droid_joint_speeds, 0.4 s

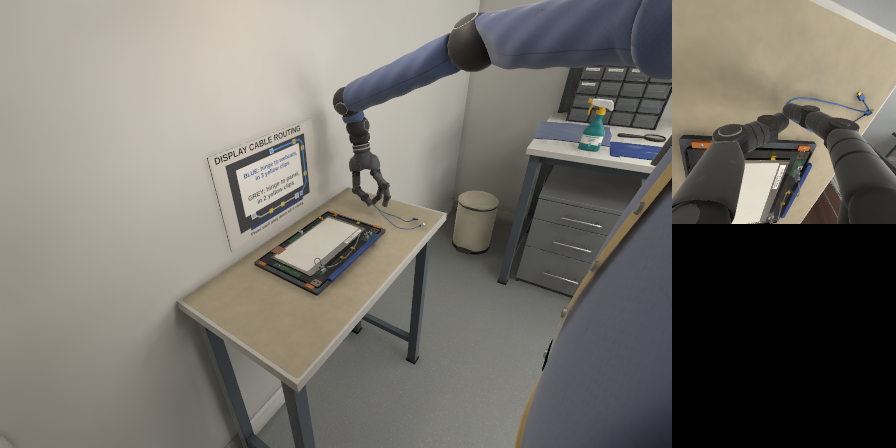R joints 85 34 -120 45 -77 25 -97, 871 -533 876, -25 5 -97, -92 -32 22, 16, tips 0 -5 175, 15 8 176, -15 61 178. Torso joints 845. Base. Camera 164 329 1468, 61 -59 -52, -72 -70 -5

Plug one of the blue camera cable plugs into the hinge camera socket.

[-0.09, -0.14, -0.05, -0.37, 0.06, 0.27, 0.48, 0.90, 0.000, 0.000, 0.000, 0.000, 0.000, 0.000, 0.000, 0.000, 0.000, 0.002, 0.000, 0.000, 0.000]
